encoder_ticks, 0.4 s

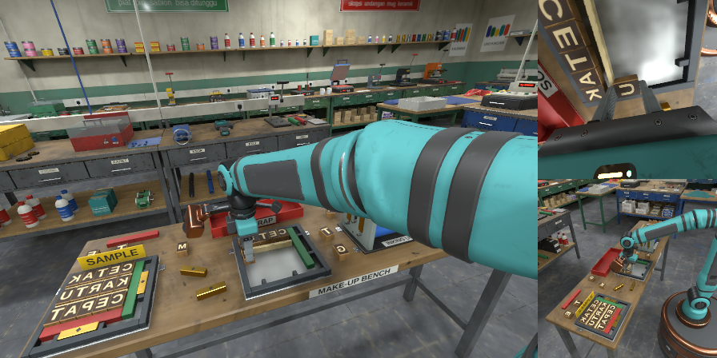R joints -7 -7 117 0 70 -74, 565 61 42, -1 1 -100, -99 16 1, 41. Camera 71 209 498, 82 -37 -43, -43 -90 -5
1972,1974,3378,2052,2842,1204,41

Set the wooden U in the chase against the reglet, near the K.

1974,1984,3368,2052,2841,1202,33
